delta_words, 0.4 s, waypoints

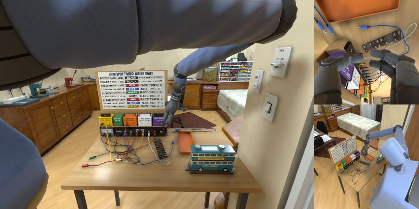R 50 418 848, -28 96 9, -31 -1 -95, 14, tips 0 -19 158, 15 18 160, -15 18 160. Base. Camera 556, -1 31 95, 100 2 0

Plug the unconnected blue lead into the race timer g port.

R right 73 down 48 away 115 tipaway 1 ccw 16 tipleft 3 open 1t500500500i500500500m500500500 B500500499
